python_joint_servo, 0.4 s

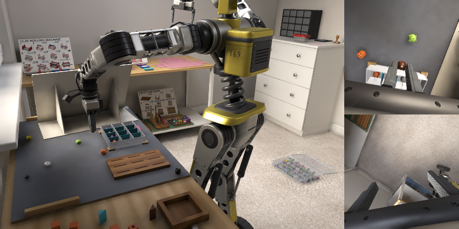R joints 125 29 -125 46 -59 92 74, 586 -317 422, 15 0 -99, -88 -45 -13, 110. L joints 70 95 -97 106 84 -64 82, 299 484 82, 1 0 -100, 94 -35 1, 19. Torso joints 465. Base. Camera -655 995 551, 66 -66 -37, -70 -71 1
right.servo_j([2.190, 0.501, -2.189, 0.797, -1.023, 1.608, 1.283])
right.gripper.move(0.110)
left.servo_j([1.222, 1.663, -1.689, 1.858, 1.459, -1.110, 1.435])
left.gripper.move(0.019)
torso.move(0.465)
base.move(0.000, 0.000, 0.000)

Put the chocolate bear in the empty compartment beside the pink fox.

left.servo_j([1.171, 1.695, -1.658, 1.963, 1.421, -1.097, 0.818])
left.gripper.move(0.018)
